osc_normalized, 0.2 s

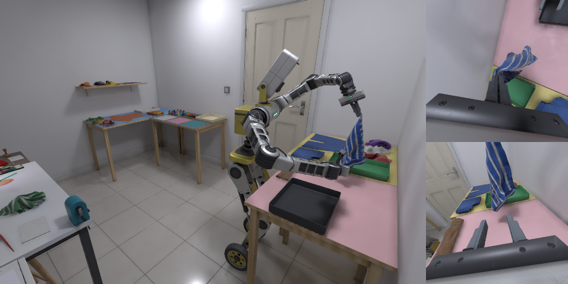R 480 -119 946, 15 95 -26, 99 -15 0, 43. L 536 98 1175, 49 -7 -87, -86 13 -50, 2. Base. Camera 428 -1255 1429, -49 80 -34, 86 51 -2

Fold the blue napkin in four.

[0.000, 0.000, 0.000, 0.000, 0.000, 0.000, 0.23, 0.000, 0.000, 0.000, 0.000, 0.000, 0.000, 1.00, 0.000, 0.000, 0.000]
